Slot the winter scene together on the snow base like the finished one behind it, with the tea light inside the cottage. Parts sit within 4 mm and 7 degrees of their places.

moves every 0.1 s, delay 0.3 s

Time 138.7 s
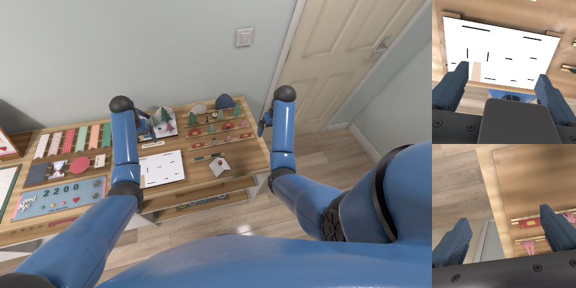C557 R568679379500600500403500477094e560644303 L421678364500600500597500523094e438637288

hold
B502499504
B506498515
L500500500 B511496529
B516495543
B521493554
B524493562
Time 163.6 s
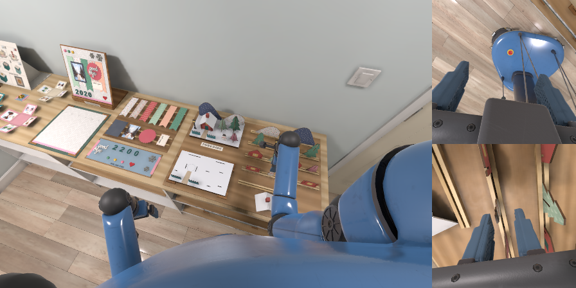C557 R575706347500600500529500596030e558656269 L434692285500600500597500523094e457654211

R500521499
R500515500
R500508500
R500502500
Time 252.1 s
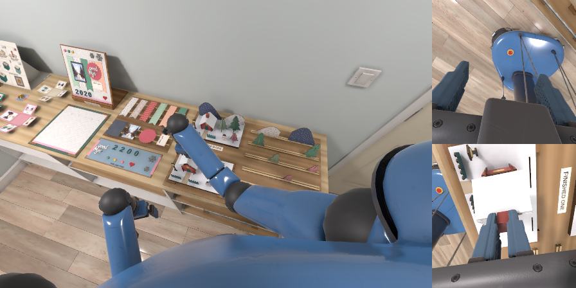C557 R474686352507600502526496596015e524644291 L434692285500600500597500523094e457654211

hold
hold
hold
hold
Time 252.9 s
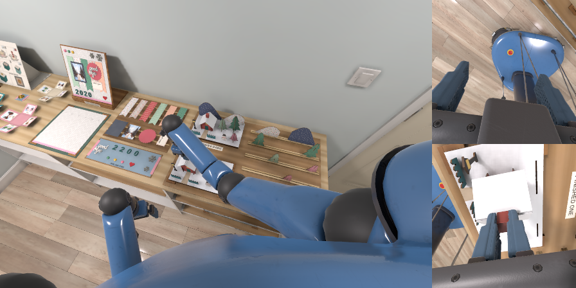C557 R471693353512599497528500596015e518639297 L434692285500600500597500523094e457654211

R501505500
R500503499
R500502499
hold
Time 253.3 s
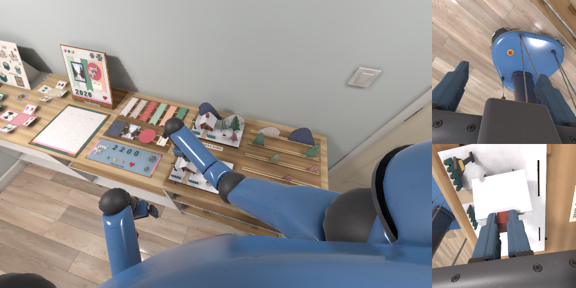C557 R472698353512599496529501596015e519639297 L434692285500600500597500523094e457654211

hold
R500501500500500499515
hold
hold
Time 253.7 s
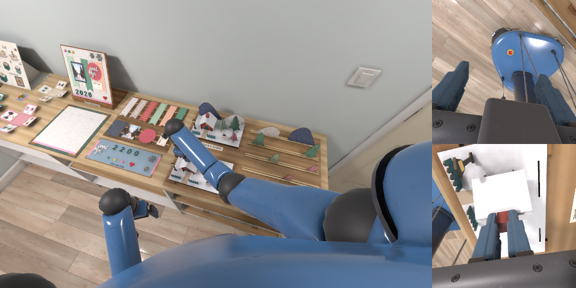C557 R472698353512599496529500596015e519639297 L434692285500600500597500523094e457654211

hold
hold
hold
R501493500
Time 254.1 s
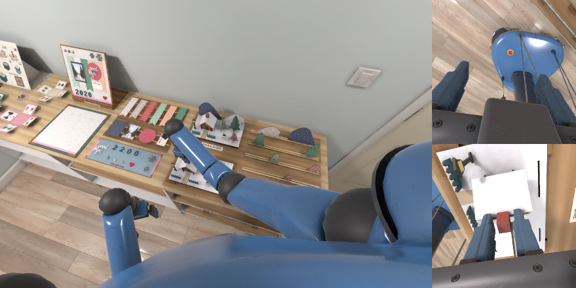C557 R472699353512599496529500596030e519639297 L434692285500600500597500523094e457654211

R501482500
R510476500500500501500
R524476500
R538481499501500501500
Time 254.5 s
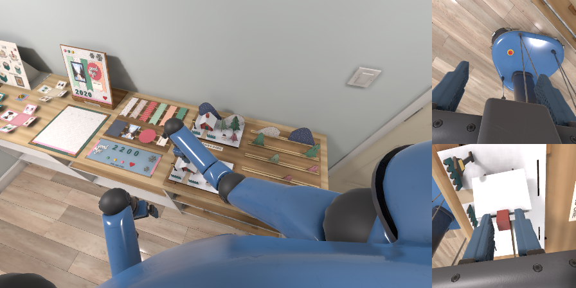C557 R472696353512599496529500596030e519639297 L434692285500600500597500523094e457654211

R548485500503500503500
R553489500505500504500
R554493500505500503500
R555495500505500502500
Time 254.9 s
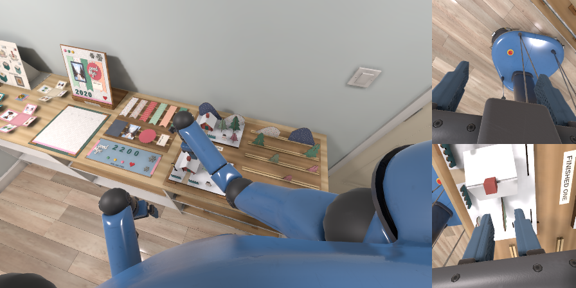C557 R484687353510599498529499596030e525643294 L434692285501600500597499523094e457654211

R555497500504500501500
R554498500503500500500
R554499500
R555501500501500499500
